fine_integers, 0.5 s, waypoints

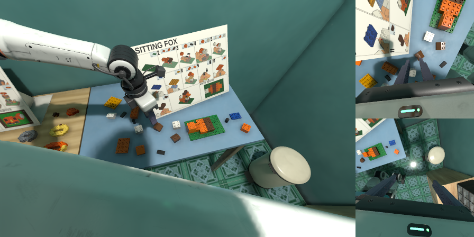R 373 -384 358, 0 0 -100, 0 -100 0, 128. L 400 182 68, 7 -5 -100, -62 -78 0, 32. Head 12 57. Camera 138 14 512, 53 11 -84, 21 -98 0
37335,-38393,35850,-31410,24,0,12800,39985,18181,6846,29348,-10280,1261,3234,2093,9951

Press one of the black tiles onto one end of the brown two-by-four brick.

37337,-38374,35824,-31426,22,1,12800,42877,34084,4652,31212,-3801,23,3159,2088,9951
